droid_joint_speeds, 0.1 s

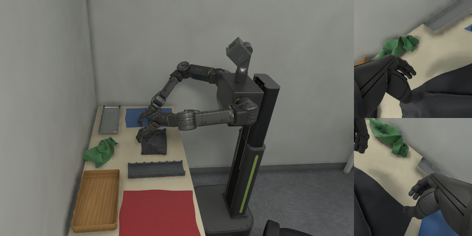R joints 84 52 -116 98 40 -37 81, 564 -230 59, 0 14 -99, 100 -1 0, 24, tips 13 21 105, 18 58 105, 3 58 105, -10 58 102, -23 59 91. L joints 84 4 -116 76 50 -53 102, 574 -72 63, -4 -17 -98, -100 -6 5, 40, tips 13 -13 104, 18 -66 105, 4 -66 106, -11 -66 102, -23 -68 92. Torso joints 736. Base. Camera 636 1297 1069, -16 -84 -52, -99 14 7

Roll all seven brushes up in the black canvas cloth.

[-0.05, -0.07, 0.00, -0.18, 0.04, 0.11, -0.08, 0.70, 0.000, 0.000, 0.000, 0.000, 0.000, 0.000, 0.000, 0.000, 0.000, 0.000, 0.000, 0.000, 0.000, 0.000, 0.000, -0.06, -0.07, -0.02, -0.09, -0.15, -0.06, 0.17, 0.51, 0.000, 0.000, 0.000, 0.000, 0.000, 0.000, 0.000, 0.000, 0.000, 0.000, 0.000, 0.000, 0.000, 0.000, 0.000, 0.000, 0.000, 0.000, 0.00]
